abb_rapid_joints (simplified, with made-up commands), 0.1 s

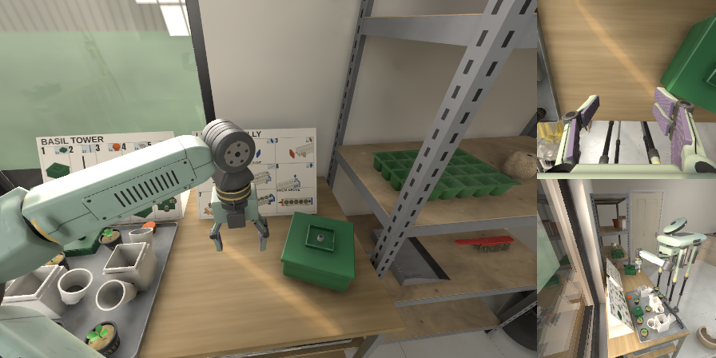R joints -57 105 68 128 65 97 -65, 559 -67 956, 0 -1 -100, -18 -98 1, 84. Torso joints 618. Base. Head -18 36. Camera 239 -27 1363, 77 -25 -59, -31 -95 0
MoveAbsJ [-57.2,104.8,67.8,128.4,64.6,96.7,-65.4], v10, fine, tool0;
g_MoveTo 84.3;
Set_torso [617.9];
Set_base [0.0,0.0,0.0];
Set_head [-18.2,36.0];

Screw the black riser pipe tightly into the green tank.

MoveAbsJ [-66.7,103.9,66.8,128.8,64.5,98.5,-65.8], v400, fine, tool0;
Set_base [-0.2,0.0,0.0];
